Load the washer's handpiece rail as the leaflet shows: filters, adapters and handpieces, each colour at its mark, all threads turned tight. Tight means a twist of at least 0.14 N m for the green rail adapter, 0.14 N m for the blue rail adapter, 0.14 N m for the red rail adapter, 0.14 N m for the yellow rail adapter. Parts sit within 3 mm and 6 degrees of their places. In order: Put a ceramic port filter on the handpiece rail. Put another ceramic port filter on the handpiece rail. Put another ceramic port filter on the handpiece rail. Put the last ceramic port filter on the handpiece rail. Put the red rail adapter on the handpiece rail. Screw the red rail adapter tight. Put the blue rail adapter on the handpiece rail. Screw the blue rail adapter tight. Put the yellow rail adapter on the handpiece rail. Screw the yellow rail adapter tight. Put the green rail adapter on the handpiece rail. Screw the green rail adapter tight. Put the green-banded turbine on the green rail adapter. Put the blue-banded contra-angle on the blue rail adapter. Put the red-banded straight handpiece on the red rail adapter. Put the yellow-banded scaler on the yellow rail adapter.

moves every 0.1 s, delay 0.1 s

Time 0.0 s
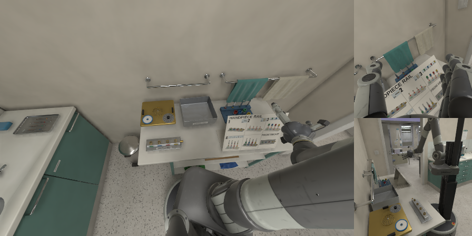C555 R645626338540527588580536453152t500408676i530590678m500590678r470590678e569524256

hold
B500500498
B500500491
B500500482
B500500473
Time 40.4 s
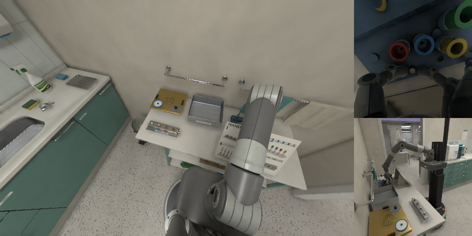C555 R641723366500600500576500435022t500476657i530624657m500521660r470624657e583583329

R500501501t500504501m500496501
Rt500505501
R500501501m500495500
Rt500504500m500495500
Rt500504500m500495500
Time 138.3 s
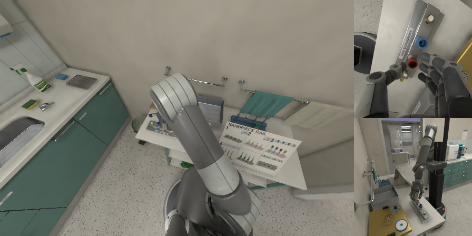C555 R478699372499600509495491599031t500472676i530526678m500526678r470526678e498557303

hold
R500500500500500500500
R500501500
R500506500
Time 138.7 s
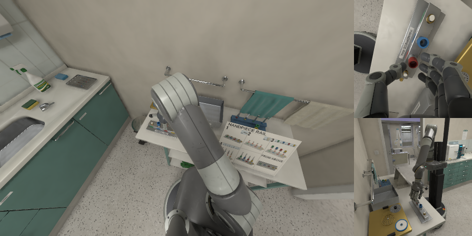C555 R478699372499600509494491599031t500472676i530526678m500526678r470526678e499557303

R499510499500499500500
R500511499
R500509500
R500505500
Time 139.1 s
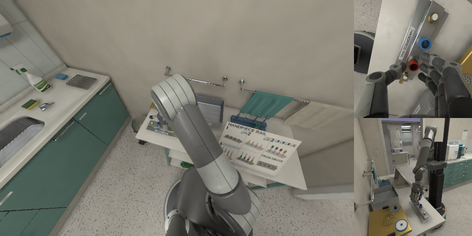C555 R478704372499600509493491599032t500472676i530526678m500527678r470526678e498559305

hold
hold
Rt500504500i500496500m500495500r500496500
R500500499t500512500i500488500m500487500r500488500
Rt500512500m500495500
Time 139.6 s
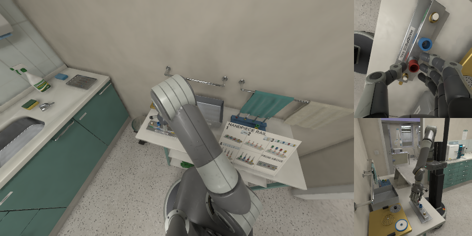C555 R478704372499600509493491599026t500475676i530522678m500525679r470522678e498559305

Rt500501499i500501500m500498499r500501500
Rt500509495i500500498m500492496r500500498
Rt500518490i500496496m500485494r500496496
Rt500523488i500490495m500482493r500490495
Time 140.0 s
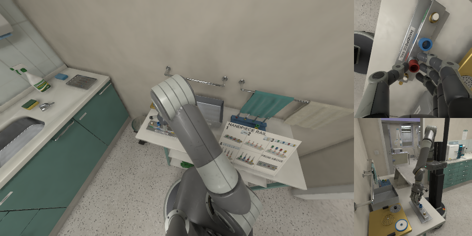C555 R478704372499600509493491599022t500480675i530517676m500525679r470517676e498559305

Rt500521490i500492497r500492497
Rt500522490i500493498m500478493r500493498
R500499501500501500500t500521491m500477493
R500499500500502500500
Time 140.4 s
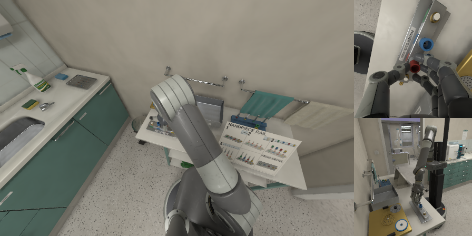C555 R478704372499600509494491599021t500482674i530508673m500527679r470508673e497560305

R500499500500502500500t500521491m500476492
R500499500500502500500m500474492r500499501
R500499500500502500500i500499500r500499500
R500499500500502500500
